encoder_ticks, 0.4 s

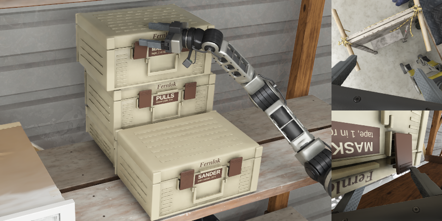R joints 152 49 -115 48 -126 58 -162, 505 -615 1610, 71 -71 -4, 67 69 -26, 87. L joints 162 38 -114 78 -48 109 0, 365 228 1438, 28 -7 -96, -62 -77 -13, 110. Torso joints 481. Camera 1235 835 2155, -44 -78 -45, -88 47 5
3774,2603,745,2590,609,2712,202,87,3892,2480,751,2940,1507,3285,2050,110,481

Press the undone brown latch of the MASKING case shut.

3761,2610,750,2562,637,2719,191,63,3892,2481,751,2941,1507,3284,2051,110,480
